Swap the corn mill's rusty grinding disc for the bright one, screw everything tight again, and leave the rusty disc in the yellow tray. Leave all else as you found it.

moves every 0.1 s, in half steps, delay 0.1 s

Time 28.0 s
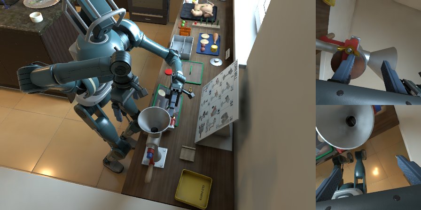C550 R475668384499600500457500410110e402629384 L520698407479500402505400499053e526721533

L544532492499500494500
L519556497499500494500
L480554504499500494500
L455536509499500494500
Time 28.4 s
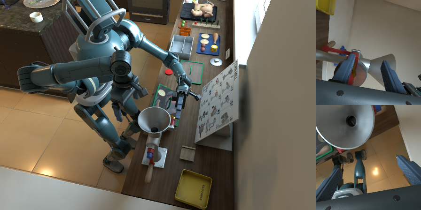C550 R475668384499600500457500410110e403629384 L524705406479499402501400500052e523727531

L442498511500500496500
L447468511500502496500
L486448503500502496500
L527452495500500496500
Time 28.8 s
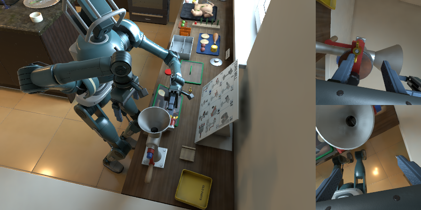C550 R475668384499600500457500410110e403629384 L516702408479500402497400500053e526723534

L554474491497500495500
L559510491497500495500
L534542495497500495500
L496558502499500494500
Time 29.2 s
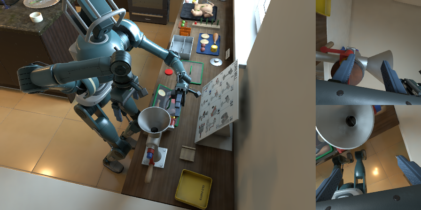C550 R476668384499600500457500410110e403629384 L525701406479499402494400502052e524724531

L463548507501498493500
L444524510502500495500
L446484509500500496500
L465452507500500496500
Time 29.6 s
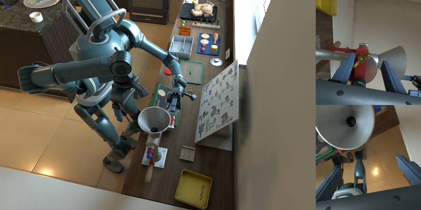C550 R476668384499600500457500410110e403629384 L518707408479500402490401502053e523727534

L505446502497500495500
L537458493
L556496490499502498500
L556522490499500498500
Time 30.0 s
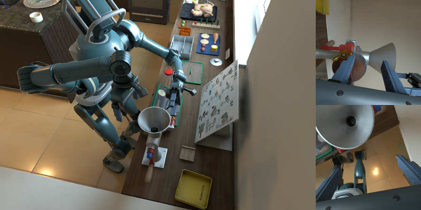C550 R475668384499600500457500410110e402629384 L520698408479499402488401503053e526721534

L526544497
L492546502
L484534504
hold
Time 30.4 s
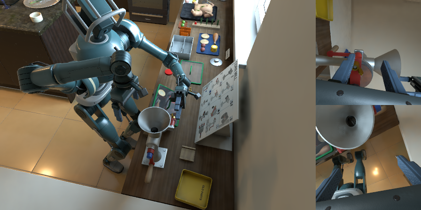C550 R475668384499600500457500410110e403629384 L524705407479499402487401504052e523726532

hold
hold
L503518496
L506532494
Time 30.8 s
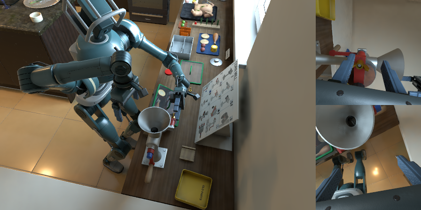C550 R476668384499600500457500410110e403629384 L523706407479499402487401504052e523727533

L494526494499500498500
L477508494
L476500497
hold
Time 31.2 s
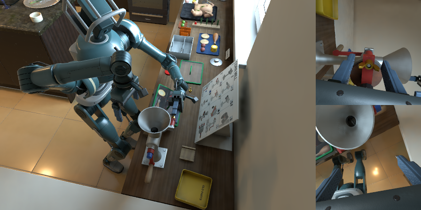C550 R475668384499600500457500410110e403629384 L520711406479499402486401504053e521730532

hold
L500500500500500500460
L500498500500500500460
L500498500500500500460
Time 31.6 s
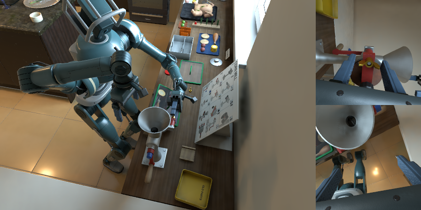C550 R476668384499600500457500410110e403629384 L520711406479499402486401504045e521730532

L500500500500500500460
L500502500501500502500
L502502504503500514500
L503502505508500532500
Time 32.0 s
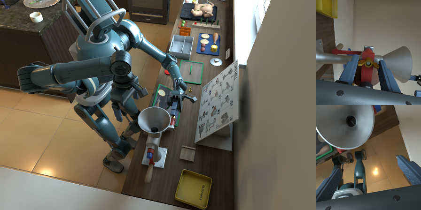C550 R475668384499600500457500410110e403629384 L520710406479499402487401504039e521730532

L503502505512500555500
L503502505516500571500e513482511
L504502507518500579500
L502500504516500576500
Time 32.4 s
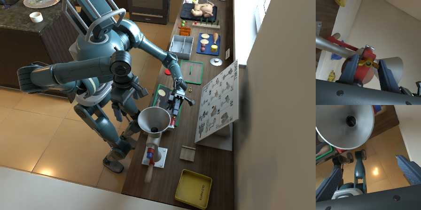C550 R475668384499600500457500410110e402629384 L520711407479500402528404495039e522728533

L501500502511498549500
hold
hold
L500502500500500500500
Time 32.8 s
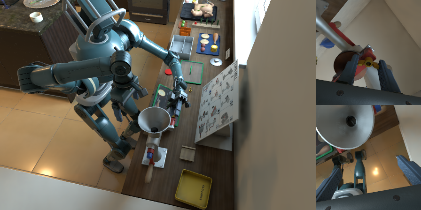C550 R475668384499600500457500410110e402629384 L521710407480500402554417489039e524725535

R502504504499500498460 L502502504
R504524520498496492460 L506504528508502498500
R508548539494490485460 L513506557517504493500
R509568554492488477460 L517506586530506488500
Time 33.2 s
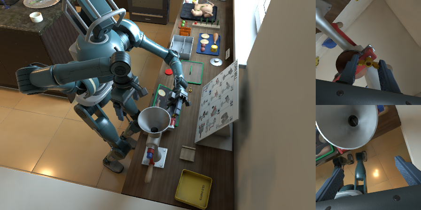C550 R476671387503600499459501409097e401630384 L521711411479504402553417486039e525724537

R511578562490486473460 L517508602542508484500
R516584564490484473460 L518512613550508482500e525404589
R524582565492484473460 L517518616551508481500e511416580
R540574562492484473460 L518522618551510481500e501428570
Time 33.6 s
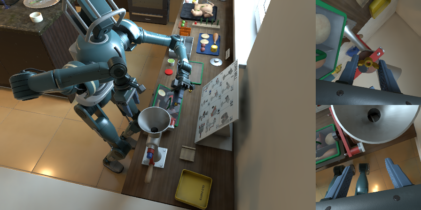C550 R479688400521597493469500405061e396634381 L525714432477534409542419459039e531708554

R555562556492486473465 L518526618551510481500
R558550537493488479500 L518532618551510481500
R551536515496492484500 L516538619551510481500
R530520500498496492500 L514546615551510481500
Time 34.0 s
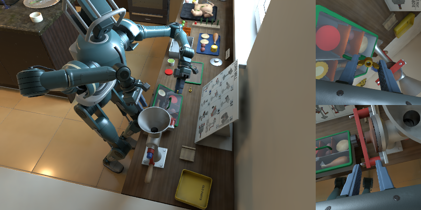C550 R489700410538592491478499402025e402631382 L529720456479567429529434430039e530695568

L515554612554510482500
R502500499 L514566606554510482500
L514578597553510480500e496486514
L511592580551510481500e503494494
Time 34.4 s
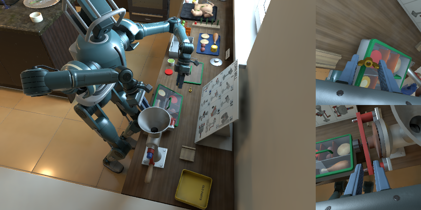C550 R492702409540591491479499402021e405631382 L533732479486590459516461409039e528690575

L509598563551508481500
L505592543546508484500
L503582526538506486500
L502562512525504491500
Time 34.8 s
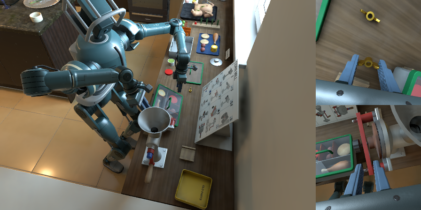C550 R492702409540591491479499402021e405631382 L535753491498600495507495400039e530692569

L501542506511502494500
L501522502
L500508500500500500500
hold
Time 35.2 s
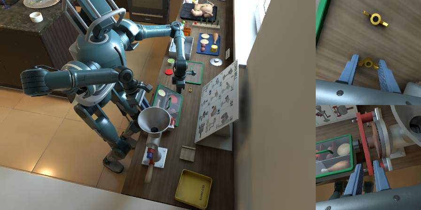C550 R492702409540591490479499402021e405631382 L535759492500600500506500400039e531694567

hold
hold
R514524497502500499500e520520482
R527548495503498501500e540526476
R528556494e545520482
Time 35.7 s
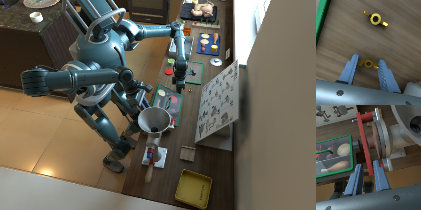C550 R493703409541591491479499402021e407632381 L535759492500600500506500400039e531694567

R523544497e535516488
R512524498e520512491
R504510500
hold
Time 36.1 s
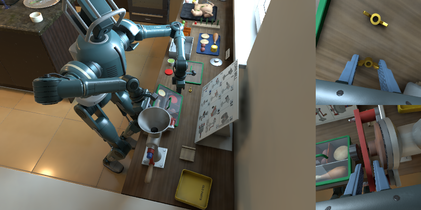C550 R497712408540591492480500402021e414636378 L535759492500600500506500400039e531694567

R500500500500500500479
hold
hold
R500500500
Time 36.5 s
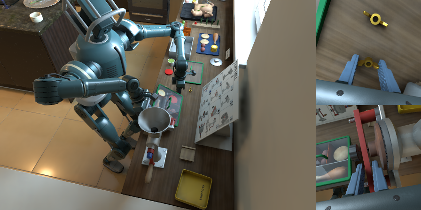C550 R497712408540591492480500402012e414636378 L535759492500600500506500400039e531694567

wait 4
L500500500
hold
hold
hold
L500500500500500500514
hold
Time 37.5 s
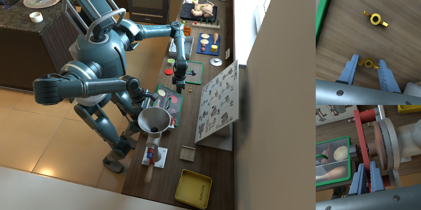C550 R497712408540591492480500402010e414636378 L535759492500600500506500400039e531694567

hold
hold
R503500510e506502499 L499488498496498502500
R506500533e527506499 L497460495492494507500
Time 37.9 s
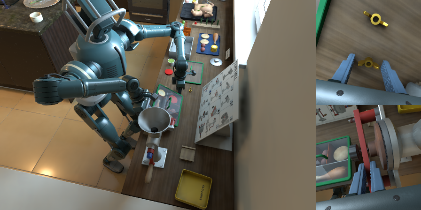C550 R497712408540591492480500402010e414636378 L535759492500600500506500400053e531694567

R512502560e548508501 L493432488482488512500
R516502580e568510504 L488416474472480520500
R514492581502500499500e566514505 L484410461466472525500
R506468562e538504507 L480408447462470527500
